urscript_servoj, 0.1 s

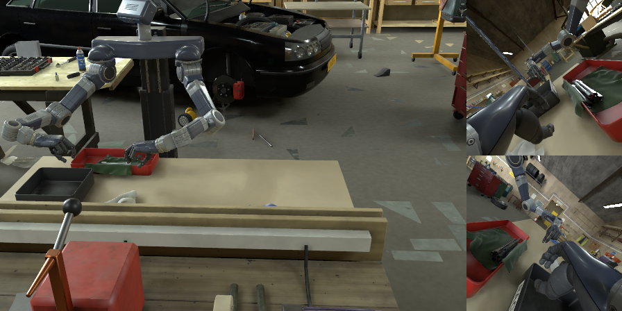R joints 36 64 -38 37 99 -108 -94, 552 -241 942, -3 48 -88, -6 88 48, 30, tips 15 24 124, 23 70 125, 6 69 125, -10 40 65, -21 39 59. L joints 26 57 -54 56 108 -79 -80, 558 36 925, 0 -50 -86, 3 86 -50, 30, tips 15 -24 124, 23 -69 125, 7 -69 125, -10 -40 66, -21 -39 60. Torso joints 559. Base. Camera 2220 527 1744, -90 -5 -43, -5 100 -1
servoj([0.6280, 1.1141, -0.6569, 0.6472, 1.7258, -1.8898, -1.6343]) # right
rq_move(175) # right
set_thumb([0.015, 0.024, 0.124]) # right
set_index([0.023, 0.070, 0.125]) # right
set_middle([0.006, 0.069, 0.125]) # right
set_ring([-0.010, 0.040, 0.065]) # right
set_little([-0.021, 0.039, 0.059]) # right
servoj([0.4609, 0.9881, -0.9433, 0.9762, 1.8888, -1.3746, -1.4001]) # left
rq_move(174) # left
set_thumb([0.015, -0.024, 0.124]) # left
set_index([0.023, -0.069, 0.125]) # left
set_middle([0.007, -0.069, 0.125]) # left
set_ring([-0.010, -0.040, 0.066]) # left
set_little([-0.021, -0.039, 0.060]) # left
set_torso([0.559])
set_base([0.000, 0.000, 0.0000])

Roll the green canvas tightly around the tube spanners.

servoj([0.6562, 1.0570, -0.6570, 0.7330, 1.7212, -1.8819, -1.5843]) # right
set_index([0.023, 0.069, 0.125]) # right
set_middle([0.006, 0.070, 0.125]) # right
servoj([0.4697, 0.9570, -0.9500, 1.0077, 1.8828, -1.3618, -1.3640]) # left
set_thumb([0.015, -0.024, 0.125]) # left
set_base([0.000, 0.000, 0.0001])
